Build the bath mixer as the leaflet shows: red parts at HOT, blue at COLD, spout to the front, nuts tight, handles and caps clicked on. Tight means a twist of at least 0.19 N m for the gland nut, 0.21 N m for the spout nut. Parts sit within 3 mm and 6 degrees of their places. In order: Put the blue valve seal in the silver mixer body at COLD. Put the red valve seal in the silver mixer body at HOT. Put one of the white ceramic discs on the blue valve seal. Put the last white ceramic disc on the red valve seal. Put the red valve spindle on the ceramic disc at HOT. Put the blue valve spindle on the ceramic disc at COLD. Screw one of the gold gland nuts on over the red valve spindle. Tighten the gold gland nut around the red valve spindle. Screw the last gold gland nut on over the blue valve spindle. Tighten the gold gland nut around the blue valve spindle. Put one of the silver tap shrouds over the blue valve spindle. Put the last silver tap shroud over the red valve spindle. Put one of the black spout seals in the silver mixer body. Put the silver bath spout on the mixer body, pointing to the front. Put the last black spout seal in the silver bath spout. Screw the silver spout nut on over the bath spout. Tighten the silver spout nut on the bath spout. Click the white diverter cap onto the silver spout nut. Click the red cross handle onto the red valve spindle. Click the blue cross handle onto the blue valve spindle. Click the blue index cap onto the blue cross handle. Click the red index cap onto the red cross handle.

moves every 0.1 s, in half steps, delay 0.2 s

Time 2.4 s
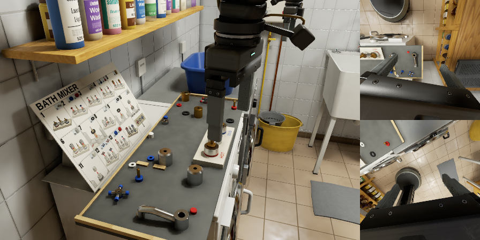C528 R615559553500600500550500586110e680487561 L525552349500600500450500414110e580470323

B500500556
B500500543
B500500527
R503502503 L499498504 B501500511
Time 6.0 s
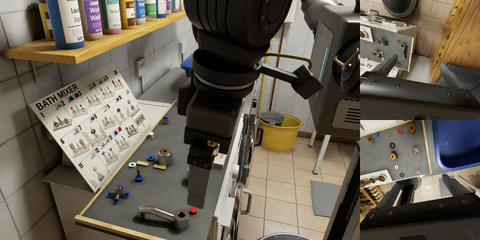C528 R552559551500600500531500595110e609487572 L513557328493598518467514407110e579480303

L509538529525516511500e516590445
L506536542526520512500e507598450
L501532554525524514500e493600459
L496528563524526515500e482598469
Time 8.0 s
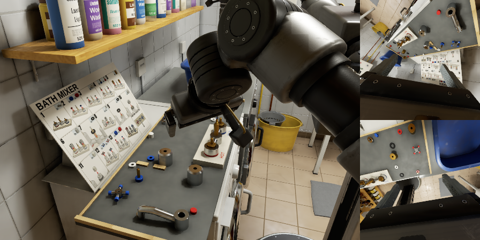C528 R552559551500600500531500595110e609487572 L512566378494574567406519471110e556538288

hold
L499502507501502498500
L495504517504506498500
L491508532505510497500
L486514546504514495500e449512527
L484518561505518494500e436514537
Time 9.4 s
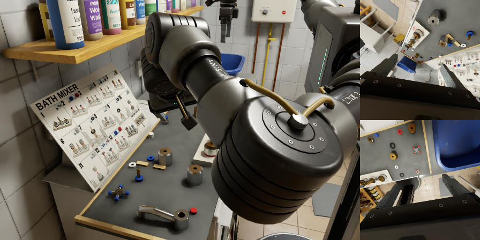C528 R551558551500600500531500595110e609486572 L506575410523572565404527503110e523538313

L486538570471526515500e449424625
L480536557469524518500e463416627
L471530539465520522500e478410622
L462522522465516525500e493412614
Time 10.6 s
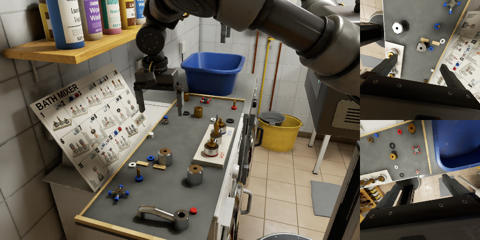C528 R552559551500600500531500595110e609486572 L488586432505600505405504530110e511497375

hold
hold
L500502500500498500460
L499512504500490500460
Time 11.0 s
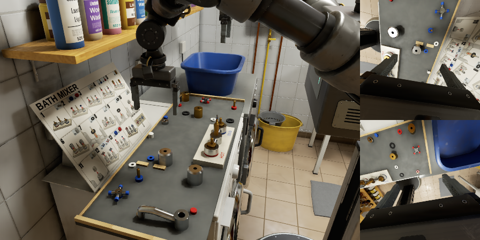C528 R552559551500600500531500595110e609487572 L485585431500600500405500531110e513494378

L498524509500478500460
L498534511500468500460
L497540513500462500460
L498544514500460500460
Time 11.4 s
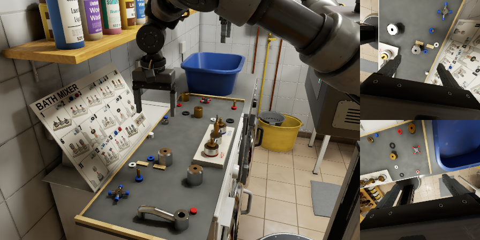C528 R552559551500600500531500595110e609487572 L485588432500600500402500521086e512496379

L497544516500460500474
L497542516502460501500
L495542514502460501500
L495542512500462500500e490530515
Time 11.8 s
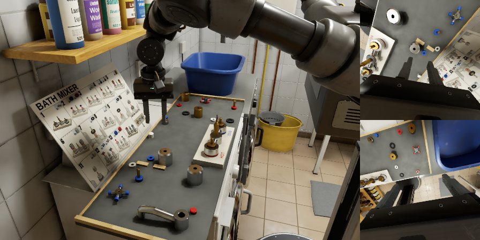C528 R552559551500600500531500595110e609487572 L484597435500600500400500493038e508503382

L492546512500466500500
L485560514500478500500
L481578515
L476590516
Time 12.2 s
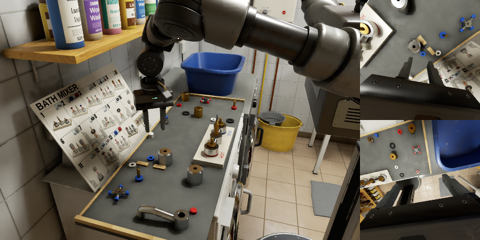C528 R552559551500600500531500595110e609486572 L483606438500600500405500469038e506510385

L474592514
L482574508
L492550503
L499526502e501512508
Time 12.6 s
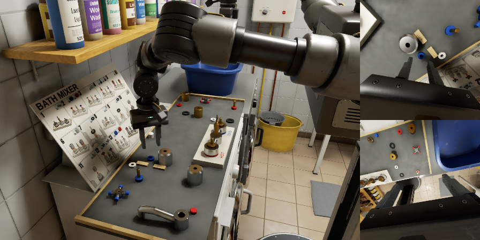C528 R552559551500600500531500595110e609486572 L478623441501600500406501467038e504524391

L500514500
hold
hold
hold
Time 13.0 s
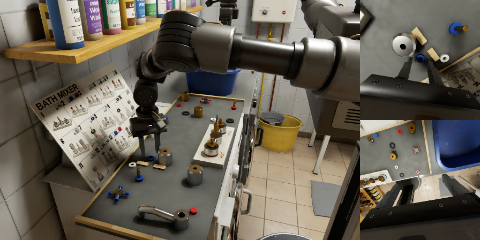C528 R552559551500600500531500595110e609487572 L477629441500600500406500467038e503528394

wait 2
R493512499500496500460e493496496 L500510500
R481526497500492500460 L499520502
R461550493500484500460 L499528502
R445570489500478500460 L499526502
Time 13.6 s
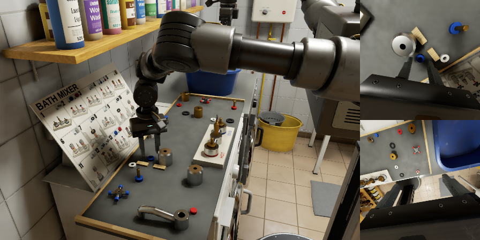C528 R551559551500600500530500595110e609486572 L477629441500600500406500467038e503529394

R435586489500472500460 L500518500
R433592489500470500460e427538486 L500506500500500500477
R433592489499468502474 L501500498
R431594488500470503500
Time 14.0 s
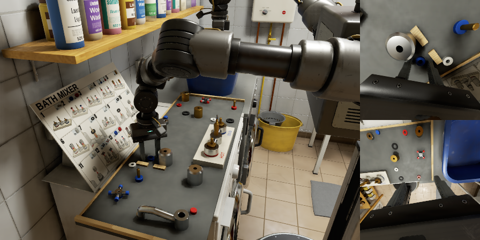C528 R542572549501600500516500599064e598491570 L477634441500600500406500467038e503532395

R431592488500470503500
R430594489502470501500e425566479
R427592492500472500500
R426592496499478502500 L500498500500500500492
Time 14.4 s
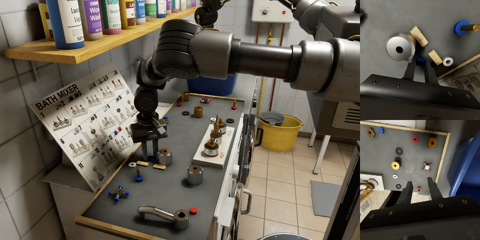C528 R528591547501600500495500600038e583501566 L477634441500600500406500467022e503532395

R425590501500486503500e436582470 L500486500
R427588505 L500470500
R431586509 L500446500
R441578510 L503432503
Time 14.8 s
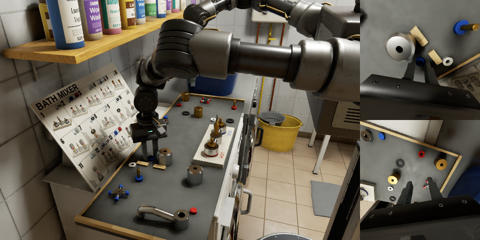C528 R514609546501600500479501598038e568515560 L477633441500600500406500467022e503532394

R463562505e468564472 L520438510
R485544502 L541454523
R496524502 L568476538
R500512503 L587492550
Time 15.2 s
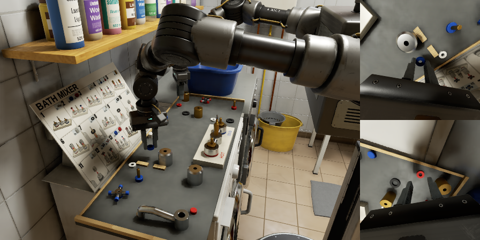C528 R502625547501600500479500598038e558530552 L478622442500600500406500467022e504524393

L596500555e511494539
R500502500 L600502556500500500500
L600500559
L603500558
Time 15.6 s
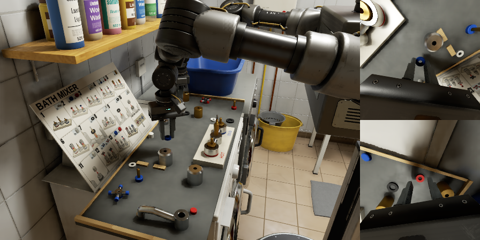C528 R502629547500600500479500598038e558533552 L494619451500600500406500467022e505521397

L603498558
L602496557e527496563
L597480556
L588462551
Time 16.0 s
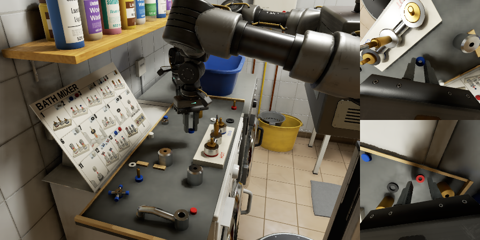C528 R501629547500600500479500598038e558534552 L514619463499600500406499467022e509522408

L581458547
L574470541
L556486530
L534498519
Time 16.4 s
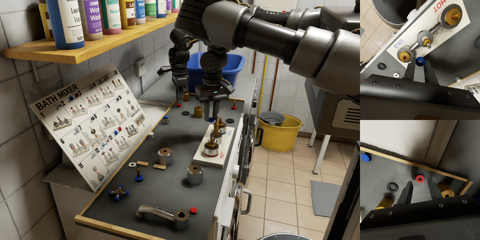C528 R502629547500600500479500598038e558534552 L532613473499600500406499467022e515518420

L513506509
L503508503
hold
hold
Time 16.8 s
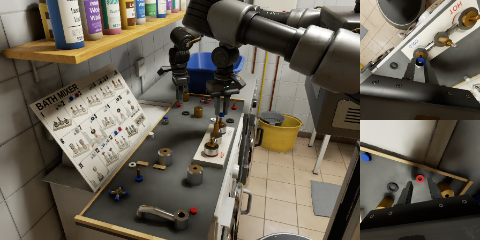C528 R502629547500600500479500598038e558534552 L540612478500600500406500467022e519518426

hold
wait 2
L500502500
L500506500
L500510500
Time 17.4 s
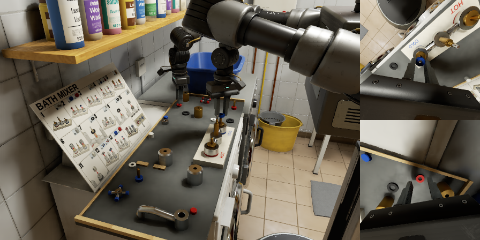C528 R501629547500600500479500598038e558533552 L540613478500600500406500467022e519518426

L497510500
L498512499
L500512500
L500512500
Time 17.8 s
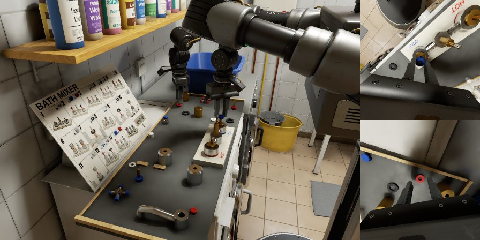C528 R501629547500600500479500598038e558534552 L540614478500600500406500467022e519520427

L500510500
L500512500
L500512500
L500512500
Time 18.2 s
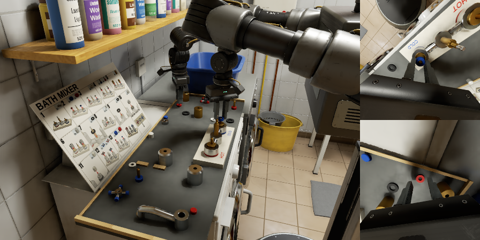C528 R501629547500600500479500598038e558534552 L540617478500600500406500467022e519521427

L501510498
L501510498
L500510500
L500508500
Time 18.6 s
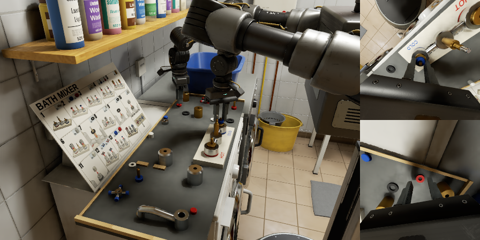C528 R501629547500600500479500598038e558534552 L540619478500600500406500467022e519523427

hold
hold
L499500502
hold
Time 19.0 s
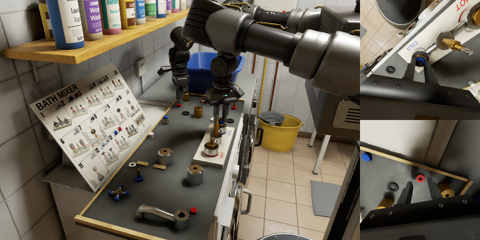C528 R502629547500600500479500598038e558533552 L540620478500600500406500467022e518524427

hold
hold
R500510500 L500500500500500500515
R497520500 L500500500500500500513
R497528500
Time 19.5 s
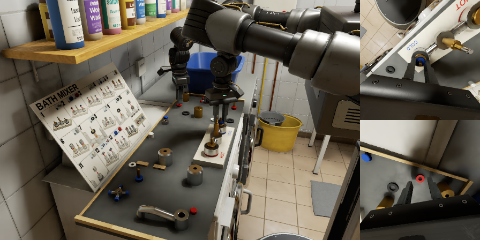C528 R501629547500600500479500598038e558534552 L540620478500600500406500467022e519524427

R497524500
R501516498
R500506500500500500477 L501498498
R500500500 L501488498
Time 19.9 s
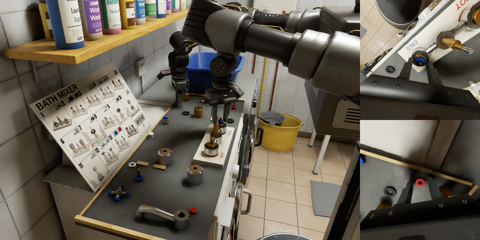C528 R501634547500600500479500598038e557537551 L540620478500600500406500467035e519524427

L501474498500500500515
L497444492
L487416481500506500500
L470400458500524500500
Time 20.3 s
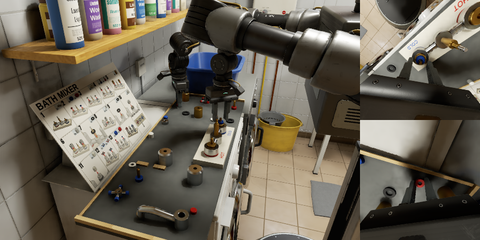C528 R501634547500600500479500598023e557538551 L540616478500600500406500467035e519522427

R501498498500500500492 L457404433500542500500e483418419
R502490494 L442430412500554500500e475432398
R503478487500498500500 L431458397500562500500e471454387
R506460468500492500500 L426488387498566499500e468478384
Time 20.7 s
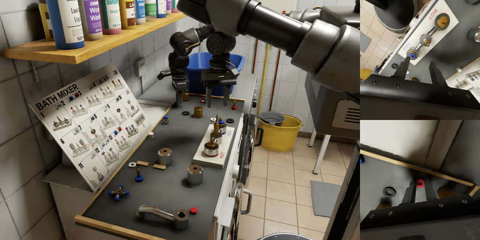C528 R501634547500600500479500598022e557537551 L534598469499600500401499486050e516509416

R513448445500484500500 L424506386498568499500
R520448419500476500500 L424516386498568499500
R526460403500474500500 L426516387499568502500
R527476391498470499500 L426516387499568502500e491504391
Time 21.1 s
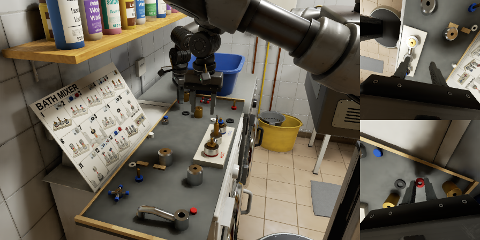C528 R503626540500600500472500596022e558532552 L519596446500600500405500531050e510503393

R528490389500468497500e481482467 L426516387499568502500e499504395
R529498388498468499500e476486458 L423516387500570500500e503506396
R528500386500468500500 L423516387500570500500e506512399
R531500386500468500500 L425516389499568502500e511510409
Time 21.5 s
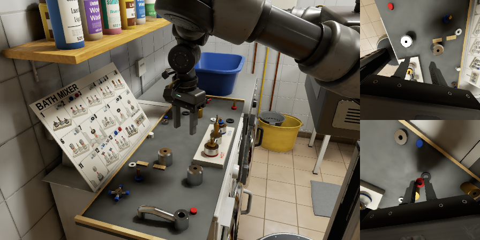C528 R509622518500600500452500588022e556527549 L504599424500600500430500571050e508504370

R529500385500468500500 L431518394499564502500
R529500388498468499500 L445526414499552502500e506530436
R528500389498468499500 L461536439499536502500e498542453
R528498389498468499500 L477540466499518502500e494536476
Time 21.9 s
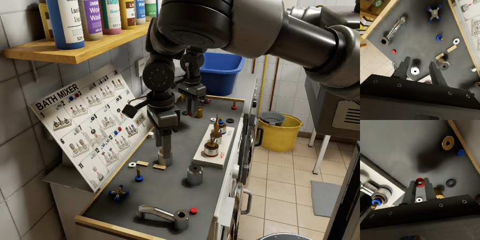C528 R515622495500600501434499575022e551525538 L489602402500600500468500595050e510506352

R530490390500468500500 L489534488
R527472396500470500500 L498524499
R526454406500474500500 L502514501500500500500
R525452405498474499500
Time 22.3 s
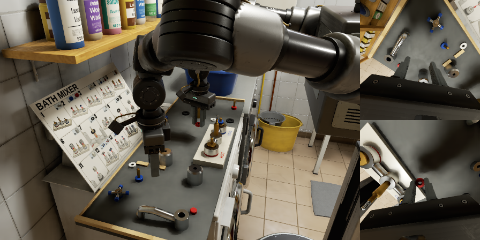C528 R520620473500600500419500559022e545524524 L485610396500600500479500598050e509513346

R525462402500472500500e495470421
R524478406500474500500e496478419
R521488412500476500500
R517496435498482499500
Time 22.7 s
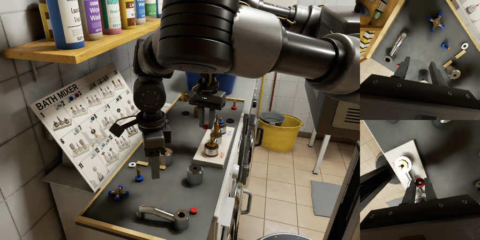C528 R525612454500600500409500542022e544519508 L485611396500600500479500598050e509515346

R512502460499488502500
R506506484
R503508497
hold
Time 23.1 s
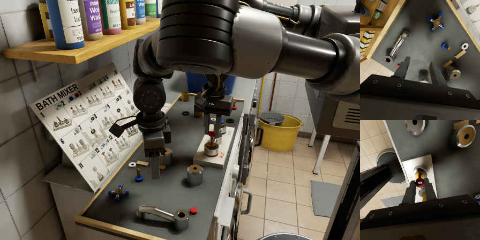C528 R528611442500600500405500532022e543517496 L485611396500600500479500598050e509514346

hold
hold
hold
hold
R500502500
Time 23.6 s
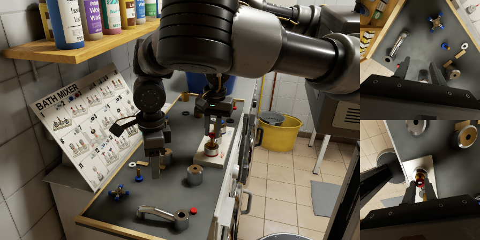C528 R528612442500600500405500532022e543518496 L485611396500600500479500598050e509514346

R500506500
R498508499
R500510500
R500512500
R502512501
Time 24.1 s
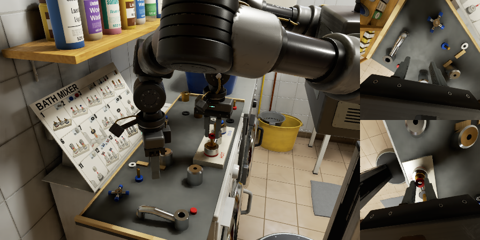C528 R528613442500600500405500532022e543519496 L485611396500600500479500598050e509514346

R500512500
R500514500
R500514500
R500512500
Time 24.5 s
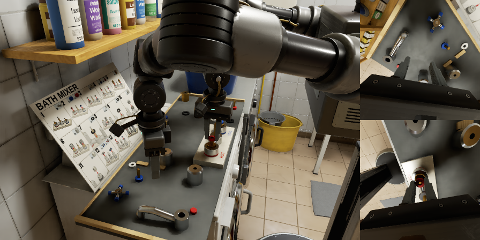C528 R528616442500600500405500532022e543520496 L485611396500600500479500598050e509514346

R500510500
R500510500
R500510500
R500512500
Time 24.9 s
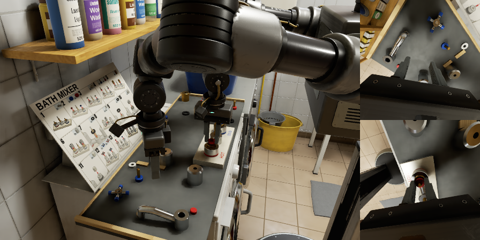C528 R528618442500600500405500532022e542522495 L485611396500600500479500598050e509514346

hold
R500504500
hold
hold
R500500500
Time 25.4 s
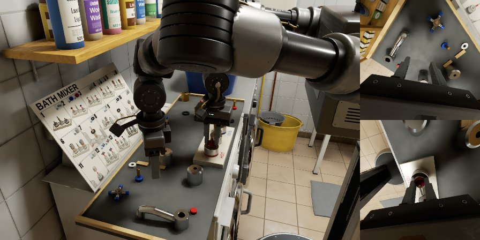C528 R528620442500600500405500532022e542524495 L485611396500600500479500598050e509514346

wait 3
R500500500500500500515
R500500500500500500513
hold
hold
R500496500
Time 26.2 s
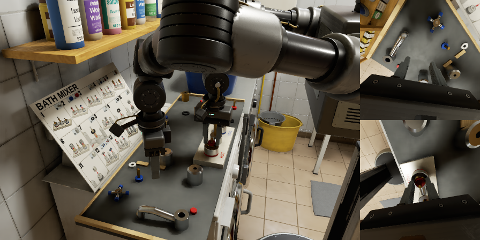C528 R528620442500600500405500532036e542524495 L485611396500600500479500598050e509514346

R502486501
R502466507500500500503
R503440518
R502422534
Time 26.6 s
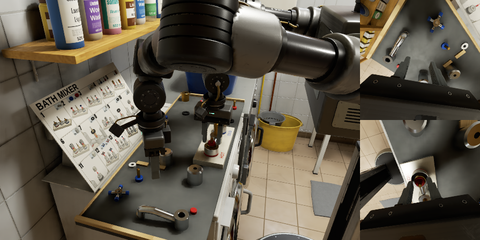C528 R528618442500600500405500532035e542523495 L485611396500600500479500598050e509514346

R504416556
R505426576
R507448592e526454586
R508476600
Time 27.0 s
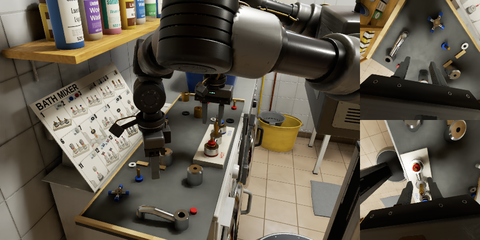C528 R529603450499600500405499532038e545513503 L485611396500600500479500598050e509514346

R512510601500498497500 L500500500
R515536601
R518552598
R518558595
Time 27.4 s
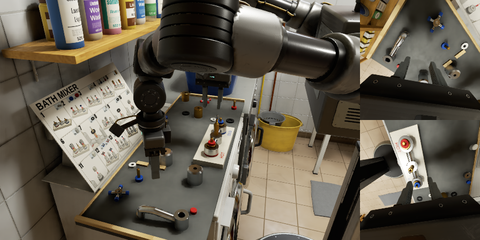C528 R531600469500600500405500531038e549508521 L485611396500600500479500598050e509514346

R519560591e522536572
R519560591
R519560591
R517560590
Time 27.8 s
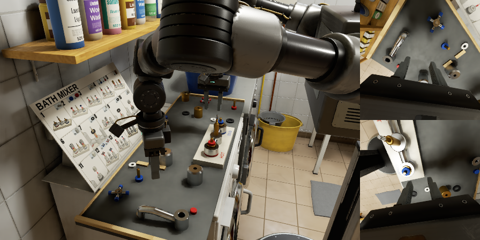C528 R534612489501600500405501531038e553516538 L485611396500600500479500598050e509514346

R515556583
R513546564
R508538539502500501500
R502526515
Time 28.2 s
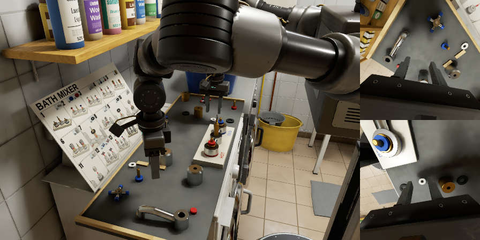C528 R537623506501600499405501531038e559524553 L485611396500600500479500598050e509514346

R502516504
R500508500
R500504500
hold
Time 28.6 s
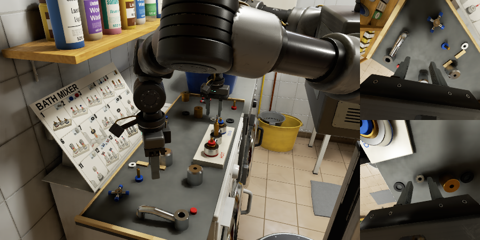C528 R538628509500600500405500531038e561529557 L485611396500600500479500598050e509514346

hold
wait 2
R500510500e498502499 L497494503500500500488
R502522501e495510496 L495492509
R502528501 L482500530
